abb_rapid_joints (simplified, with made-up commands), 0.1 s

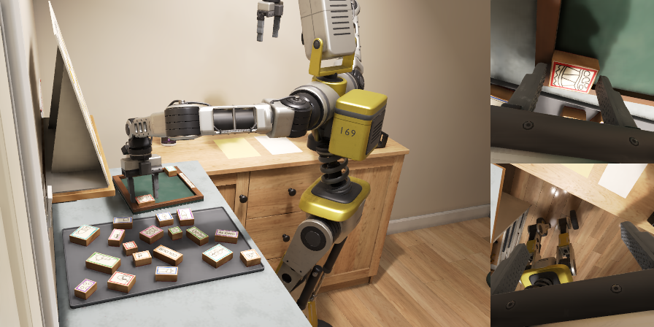R joints -24 140 54 84 -45 108 -144, 386 -254 451, 0 0 -100, 0 -100 0, 110. L joints 95 56 -117 87 -86 79 -2, 435 372 40, -18 11 -98, -51 -86 0, 60. Torso joints 452. Base. Camera -419 1330 756, 43 -80 -42, -86 -50 7
T_ROB_R: MoveAbsJ [-24.3,140.2,54.3,84.3,-45.0,107.6,-144.1], v10, fine, tool0;
T_ROB_R: g_MoveTo 110.0;
T_ROB_L: MoveAbsJ [95.2,56.3,-117.3,86.6,-85.8,79.4,-2.0], v10, fine, tool0;
T_ROB_L: g_MoveTo 59.8;
Set_torso [452.2];
Set_base [0.0,0.0,0.0];

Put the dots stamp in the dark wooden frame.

T_ROB_L: MoveAbsJ [96.1,56.7,-117.0,87.1,-85.6,80.4,-1.9], v40, fine, tool0;
T_ROB_L: g_MoveTo 65.8;
Set_base [-0.1,0.0,0.0];
